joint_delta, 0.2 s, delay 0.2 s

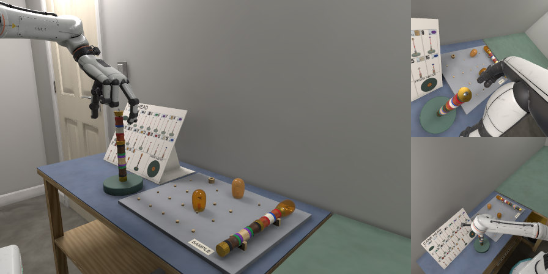R joints -45 4 84 -73 115 55, 491 256 274, -3 4 -100, 64 -77 -5, 119, tips 22 -3 177, 34 137 178, 9 138 178, -14 57 94, -31 56 85. Torso joints 328. Base. Camera 220 -689 429, 54 80 -24, 83 -56 0

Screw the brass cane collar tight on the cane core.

R579403603732155249466t500520500i500483500m500481500r500500500l500500500 B500500500
